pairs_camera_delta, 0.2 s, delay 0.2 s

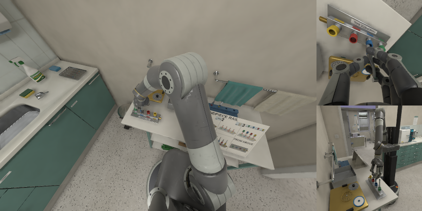R -141 -3 902, -14 28 95, -99 3 -16, 10, tips 0 -13 175, 30 0 175, 0 19 179, -30 -1 175. Base. Camera 903, 0 -57 -82

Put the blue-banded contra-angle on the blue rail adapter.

position x=-6 y=+1 z=+6 rotation rx=+0.2 ry=-0.2 rz=+0.1 grip=-10 thumb thumb_x=+0 thumb_y=+8 thumb_z=-3 index index_x=+0 index_y=+1 index_z=+0 middle middle_x=+0 middle_y=-11 middle_z=-3 ring ring_x=+0 ring_y=+1 ring_z=+0 | base forward=+0 left=+0 turn_left=+0.0
